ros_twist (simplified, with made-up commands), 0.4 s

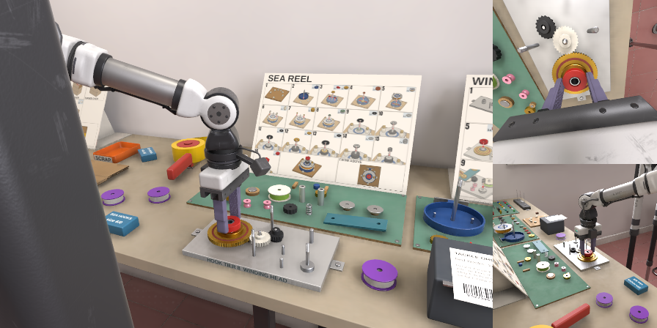R 616 -72 45, 0 0 -100, -98 20 0, 43. Base. Camera 44 -266 411, 89 24 -38, 24 -97 -5

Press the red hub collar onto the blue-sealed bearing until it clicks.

twist: {linear: {x: 0.000, y: 0.000, z: -0.026}, angular: {x: 0.00, y: 0.00, z: 0.00}}
gripper: {position: 0.033}
cmd_vel: {linear: {x: 0.000, y: 0.000}, angular: {z: 0.000}}
